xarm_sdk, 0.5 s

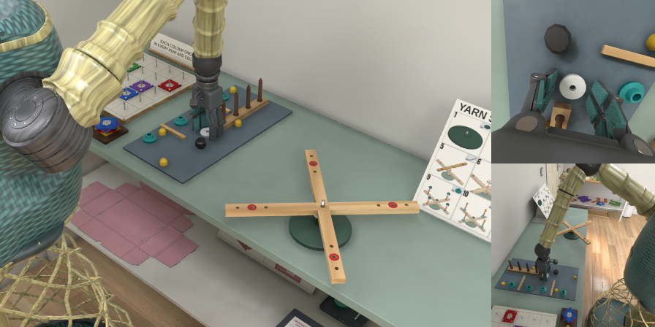R 653 128 27, 0 0 -100, -16 99 0, 62. Base. Camera -237 -1224 1109, 49 63 -60, 80 -60 2
arm.set_servo_cartesian([652.5, 127.5, 26.9, -180.0, -0.3, -170.5])
arm.set_gripper_position(468)
base.move(0.0, 0.0, 0.0)

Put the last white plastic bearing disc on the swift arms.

arm.set_servo_cartesian([652.6, 126.5, 27.4, -180.0, -0.3, -170.5])
arm.set_gripper_position(243)
